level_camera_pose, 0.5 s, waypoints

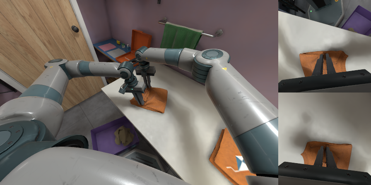R 72 529 506, 20 98 -7, 92 -22 -33, 11. L 14 529 351, 31 95 -11, -89 33 32, 12. Base. Head 18 50. Camera 570, 0 77 64, 100 0 0
R518632376520598493592478467011 L504632338531595489411533532012 B500500500 E500500

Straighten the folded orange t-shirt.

R516632377496600502594505466032 L502632338496600502406495534033
